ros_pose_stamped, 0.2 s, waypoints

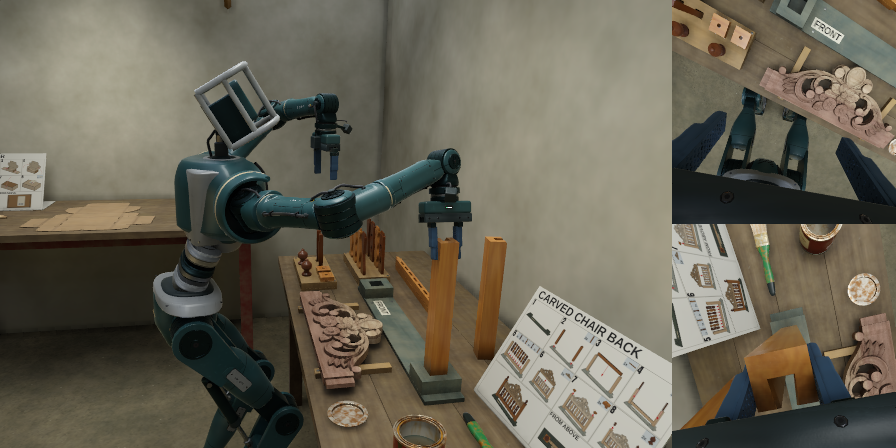R 413 -531 1050, -7 -25 -97, -97 26 0, 44. L 352 9 1153, 0 0 -100, 0 -100 0, 110. Base. Camera -289 -1405 1419, 42 87 -27, 90 -43 2
right_pose: {position: {x: 0.4130, y: -0.5311, z: 1.0501}, orientation: {x: 0.602, y: -0.788, z: 0.079, w: 0.104}}
right_gripper: {position: 0.0439}
left_pose: {position: {x: 0.3523, y: 0.0088, z: 1.1532}, orientation: {x: 1.000, y: 0.000, z: 0.000, w: 0.001}}
left_gripper: {position: 0.1100}
base: {forward: 0.0000, left: 0.0000, turn_left: 0.000}

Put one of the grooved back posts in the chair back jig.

right_pose: {position: {x: 0.4126, y: -0.5306, z: 1.0204}, orientation: {x: 0.602, y: -0.787, z: 0.079, w: 0.105}}
right_gripper: {position: 0.0339}
left_pose: {position: {x: 0.3520, y: 0.0090, z: 1.1534}, orientation: {x: 1.000, y: 0.000, z: 0.000, w: 0.001}}
base: {forward: 0.0004, left: -0.0001, turn_left: 0.000}
